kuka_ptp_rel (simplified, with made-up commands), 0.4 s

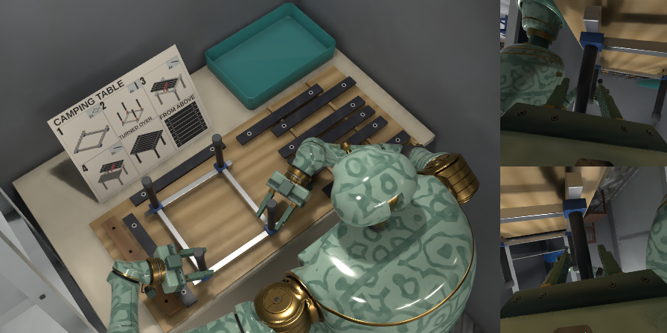R joints 37 27 -52 112 -109 70 107, 342 53 120, -22 89 -40, -97 -25 -2, 52. L joints 77 73 -100 98 -52 85 41, 352 258 120, -29 -87 -40, 95 -32 2, 52. Torso joints 326. Base. Camera -181 475 1557, 41 -29 -86, -62 -79 -3

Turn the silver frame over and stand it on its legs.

R: PTP_REL {A1 -5.13, A2 -1.58, A3 2.44, A4 -3.42, A5 6.50, A6 -3.03, A7 -7.00}
L: PTP_REL {A1 -4.28, A2 -2.21, A3 0.02, A4 -3.92, A5 6.08, A6 2.48, A7 -6.06}
